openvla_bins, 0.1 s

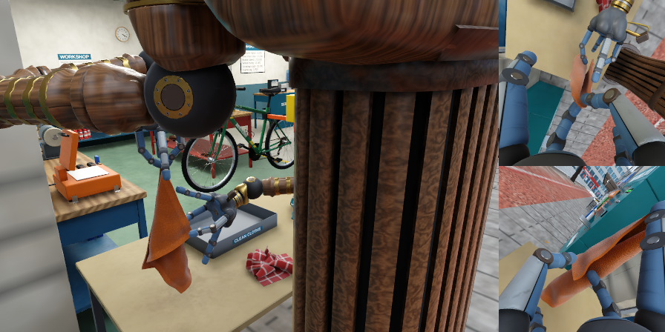R -193 203 1067, -72 43 -54, -66 -20 72, 36, tips 0 -28 179, 143 0 160, 0 28 179, -146 0 157. L -255 -7 988, 2 96 29, 95 -11 29, 0, tips 0 10 175, 116 0 177, 2 -10 173, -116 0 177. Base. Camera 789, -3 -96 -29

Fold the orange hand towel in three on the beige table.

128 128 128 128 128 128 41 128 131 128 128 128 128 128 126 128 128 128 128 128 128 128 128 128 128 0 128 128 128 128 128 128 128 128 128 128 128 128 128 128 128
